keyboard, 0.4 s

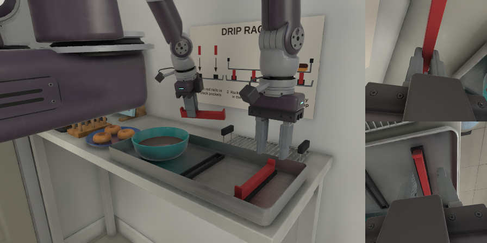R 182 222 502, -1 100 0, 75 0 -66, 38. L 26 220 829, 14 96 23, -40 27 -88, 15. Base. Camera 298, -1 29 96, 100 4 0

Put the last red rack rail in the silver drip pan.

R> d69 f1 w57 L> a10 r23 s59 k3 q16 x15
